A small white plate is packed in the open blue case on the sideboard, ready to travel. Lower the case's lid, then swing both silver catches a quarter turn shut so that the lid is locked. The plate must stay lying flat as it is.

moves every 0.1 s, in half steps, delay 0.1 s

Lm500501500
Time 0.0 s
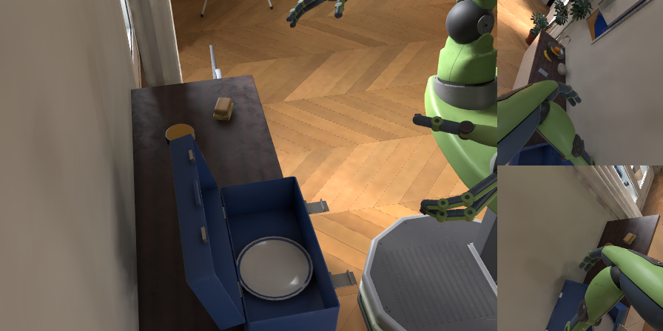C545 R531663538444523420432543560118t515472641i523610644m506610644e647605624 L557642397402519512504463593118t515527641i523390644m506390644e691603466

L491504505496504501500t500495502i500506500m500506500
L478512510489510499500t500489502i500512500m500512500
L461524519480518498500t500494502i500504501m500502500
L443534525472524497500t500482505i499512501m500506500
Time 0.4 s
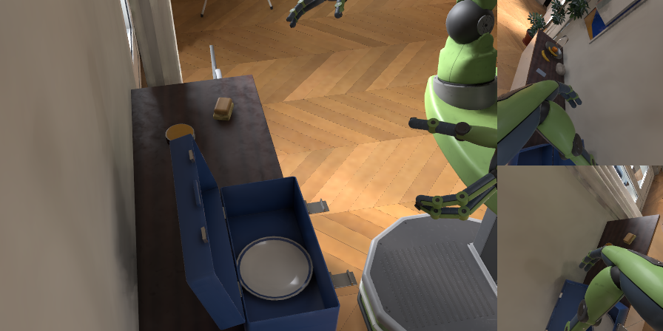C545 R531663538444523420432543560118t515472641i523610644m506610644e647605624 L555643398403519514506466594106t515520643i523398644m506398644e691603464

L433542531466530496500t500498500i500503500m500503500
L427546536461532496500t500488501i500509500m500508500
R501498502 L425546538459532497500t500505497i501498499m500501500
L423546542458532496500
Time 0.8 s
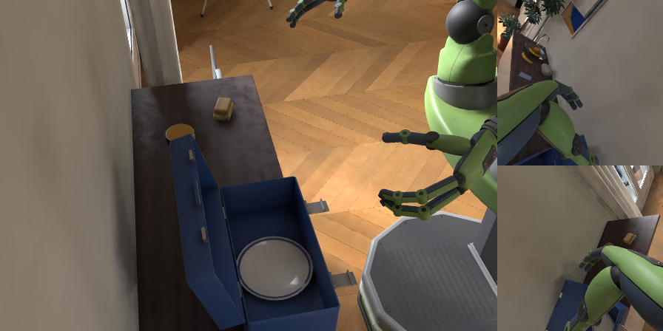C545 R531663538444523420432543560118t515472641i523610644m506610644e646605624 L544651404407526526522486596090t515510645i523405644m506403644e684603451

L423546545458530496500i500496499
L423548545458530496500
L424548546458528496500
L425548548457526494500t500501498
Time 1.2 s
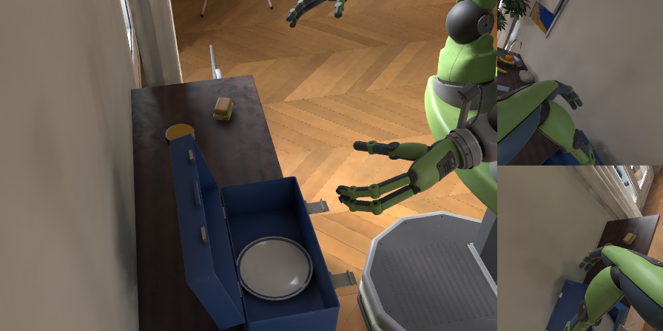C545 R531663538444523420432543560118t515472641i523610644m506610644e647605624 L533658410412534533536504593100t515516645i523402644m506401644e676603444

L424548549455526495500t500501498
L423548552455524495500
L423550552455522495500
L425550553455522495500
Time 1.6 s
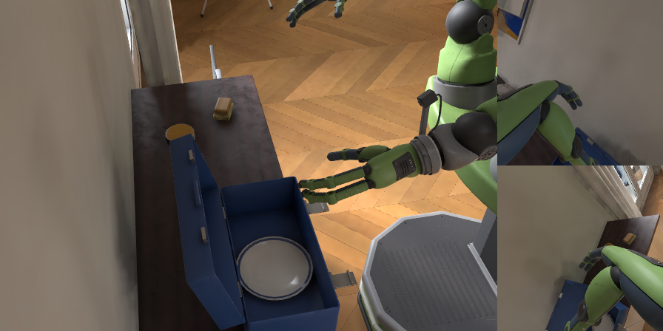C545 R531663538444523420432543560118t515472641i523610644m506610644e647605624 L522666417418546535549524584100t515516642i523402644m506401644e663604438

L423550555452520495500
L424552556452518495500
L423552557451518496500
L424554559451516496500
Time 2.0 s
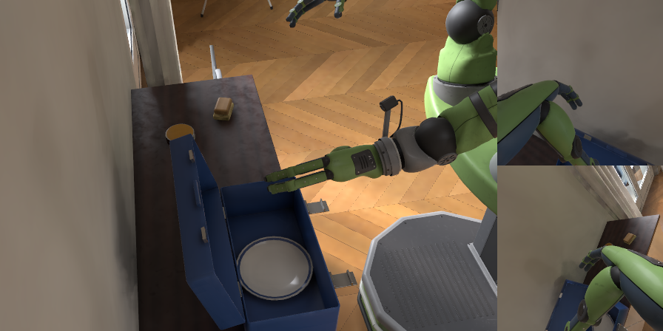C545 R531663538444523420432543560118t515472641i523610644m506610644e647605624 L510675425423557530558542570100t515516642i523402644m506401644e650607432

L424554559449514498500
L427556559450514499500
L425556560450512499500
L427558562450512499500
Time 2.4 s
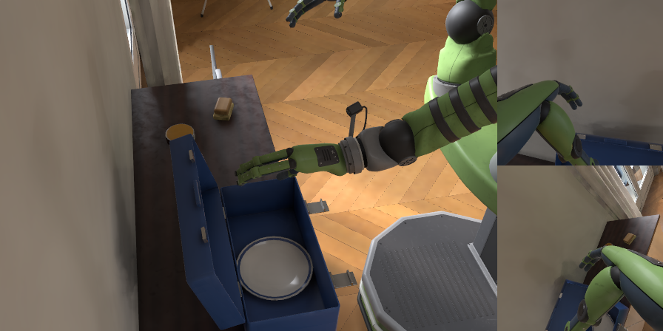C545 R531663538444523420432543560118t515472641i523610644m506610644e647605624 L498684433427565520564557551100t515516642i523401644m506401644e636611429

L427560562449510500500
L427562562448510503500
L430560559450508502500
L433558557453508502500
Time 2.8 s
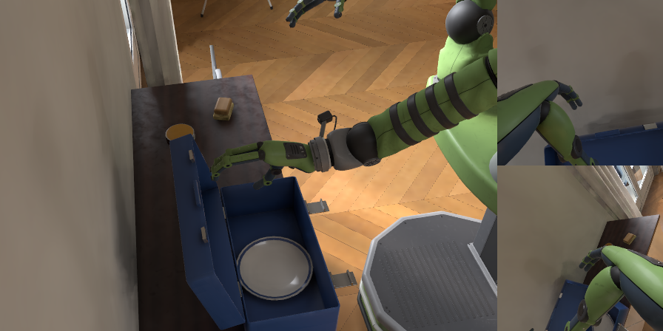C545 R531663538444523420432543560118t515472641i523610644m506610644e647605624 L486694442428569506567568530100t515516642i523401644m506401644e620616431

L441552551457506504500e415542525
L450544543464506503500
L466534531474504503500
hold
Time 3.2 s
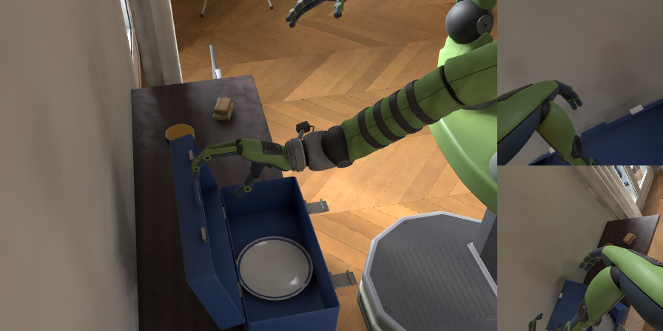C545 R531663538444523420432543560118t515472641i523610644m506610644e647605624 L476702449427568493567573512100t515516642i523401644m506401644e606623435

hold
L498500501
hold
hold
hold
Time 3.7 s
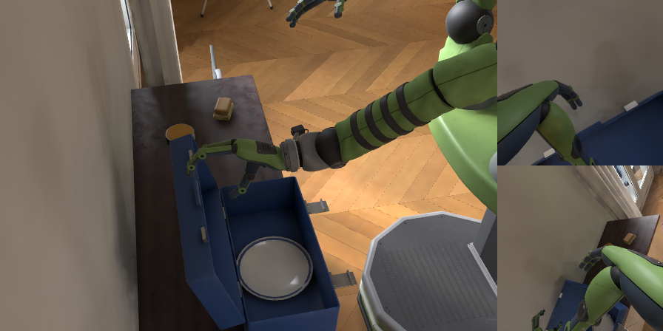C545 R531663538444523420432543560118t515472641i523610644m506610644e647605624 L474704450426567491567574508100t515516642i523401644m506401644e602625436

hold
hold
L504496499
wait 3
L500500500t500500501i500501500m500501500
L487514497t500497503i500506500m500505500
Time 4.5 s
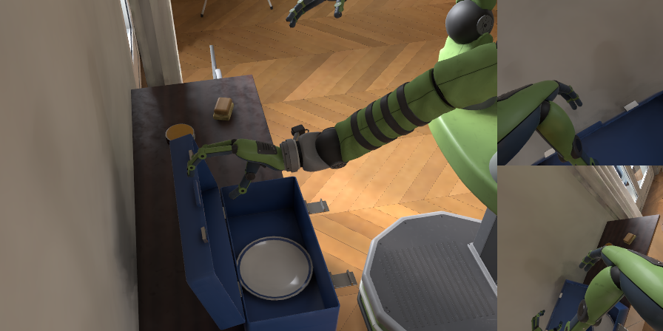C545 R531663538444523420432543560118t515472641i523610644m506610644e647605624 L474704450427567491567574508100t515516642i523402644m506401644e603625436

L472532494500500497500t500493500
L452552492501500494500i500506500m500505500
L440564489501500494500i500505500m500505500
L437568489501500494500
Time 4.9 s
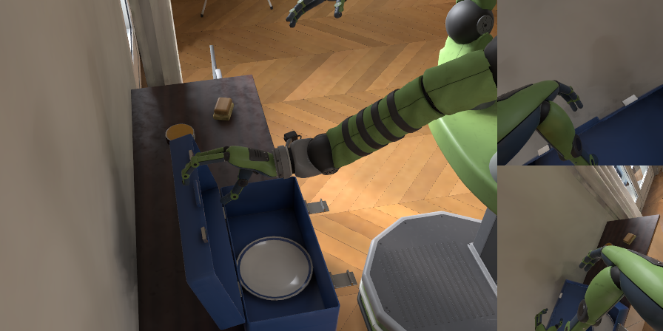C545 R531663538444523420432543560118t515472641i523610644m506610644e647605624 L469709449428569491568573508087t515510643i523408644m506407644e599628436

L444568491501500494500t500498498m500503500
L462562495501500494500t500495499
L483556498501500494500t500499500
L506542501t500495502i500504500m500503500
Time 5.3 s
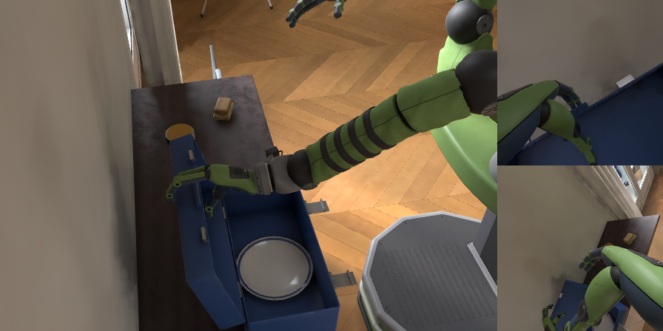C545 R531663538444523420432543560118t515472641i523610644m506610644e647605624 L461720447430571491571570509083t515509643i523411644m506410644e590636436

L524528504t500499500i500500501m500501500
L541506506t500496501i500502500m500501500
L554490510t500492502i499509500m500502500
L571478512500500500500t500485504i499517499m500506499
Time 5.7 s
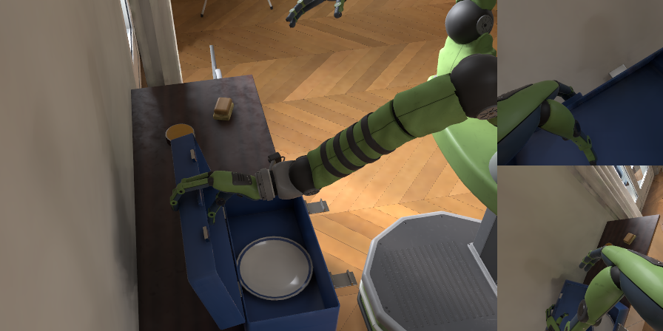C545 R531663538444523420432543560118t515472641i523610644m506610644e647605624 L464724448431572491571570509082t515506644i523407644m506411644e588638436

L584472514500500503500t500503499i500503500m500499500
L599472515498500507500
L610478519498500510500i500496501
L619482520499500511500i500499500
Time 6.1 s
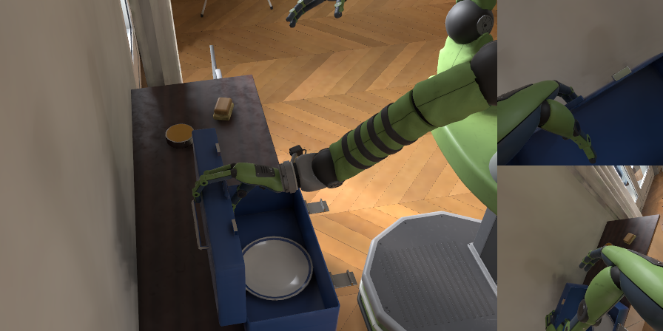C545 R531663538444523420432543560118t515472641i523610644m506610644e647605624 L476720450429570491570571509079t515506644i523411644m506412644e595631435

L626490522500500513500
L629502522499500514500
L629514522498500517500i500501500
L626530519498500520500
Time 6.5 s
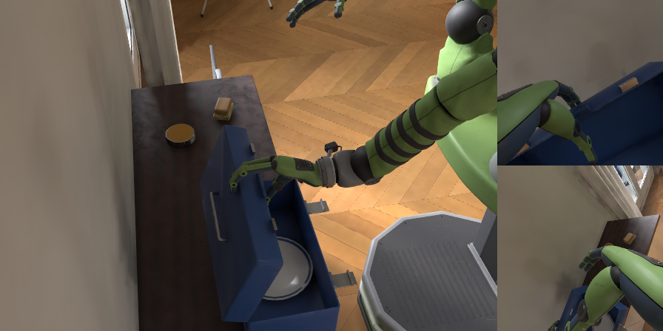C545 R531663538444523420432543560118t515472641i523610644m506610644e647605624 L495719454425565491564576508082t515507644i523410644m506411644e603626434

L620544518498500523500
L612556517497500525500
L599564517497500525500
L587574515497500525500
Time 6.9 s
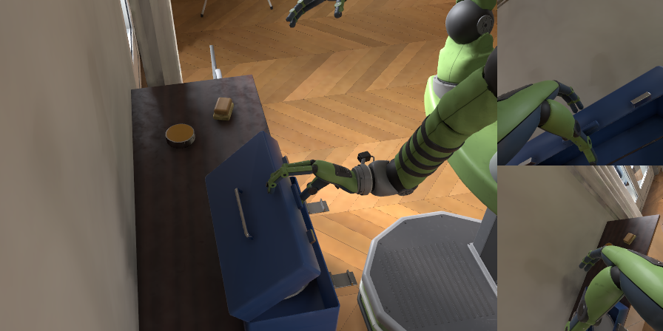C545 R531663538444523420432543560118t515472641i523610644m506610644e647605624 L513725457417555490555583507082t515508643i523411644m506411644e600629432

L574580512497500525500t500499500
L559574509498500523500e413622491
L545564508498500520500t500498500e440622461
L532554508497500515500e475630415
